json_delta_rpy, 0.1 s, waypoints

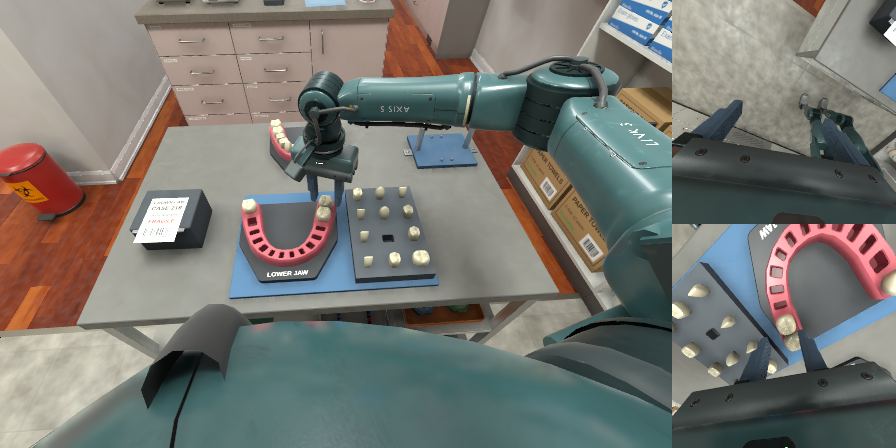R 504 -149 962, 0 0 -100, 60 80 0, 39. L 366 443 1153, 0 0 -100, 0 -100 0, 110. Base. Head -20 52. Camera 100 -26 1409, 58 -21 -79, -34 -94 0

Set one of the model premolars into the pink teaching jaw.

{"right": {"position": {"x": 7.9, "y": -17.5, "z": 5.3}, "rotation": {"roll": 0.1, "pitch": 0.1, "yaw": -13.1}}, "left": {"position": {"x": 0.1, "y": 0.0, "z": -0.1}}, "base": {"forward": -0.3, "left": -0.5, "turn_left": 0.0}, "head": {"pan": 0.7, "tilt": -0.1}}
